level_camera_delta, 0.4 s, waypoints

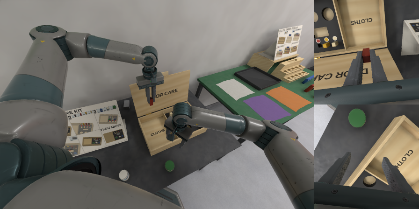R 98 609 268, 0 100 0, -77 0 64, 77. L -36 474 458, -1 100 0, -92 -1 -39, 17. Base. Head 22 48. Camera 752, 0 75 67, 100 0 0

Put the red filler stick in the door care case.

R488500451500526500505 L594547527501500499495 B500500500 E500500
